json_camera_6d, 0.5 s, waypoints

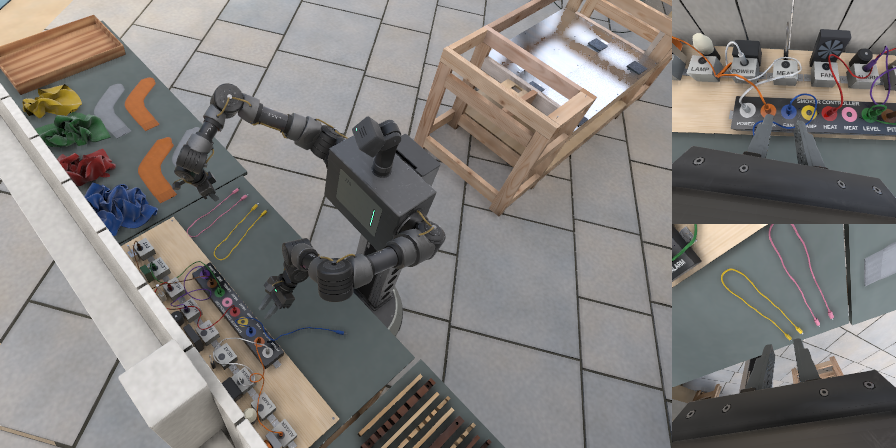R -465 -112 1840, 21 40 89, -49 -75 45, 27. L -245 303 1676, -55 75 37, -55 -66 52, 30. Base. Camera 1745, 9 -56 -83
{"right": {"position": [-0.465, -0.112, 1.840], "rotation": [-0.849, 0.527, -0.043, -0.488, -0.748, 0.450], "gripper": 0.027}, "left": {"position": [-0.245, 0.303, 1.676], "rotation": [-0.627, -0.080, -0.775, -0.552, -0.655, 0.515], "gripper": 0.030}, "base": [0.000, 0.000, 0.000]}

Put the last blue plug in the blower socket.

{"right": {"position": [-0.464, -0.111, 1.839], "rotation": [-0.849, 0.527, -0.043, -0.488, -0.749, 0.449], "gripper": 0.027}, "left": {"position": [-0.117, 0.314, 1.693], "rotation": [-0.967, 0.070, -0.245, -0.223, -0.702, 0.677], "gripper": 0.030}, "base": [0.000, 0.000, 0.000]}
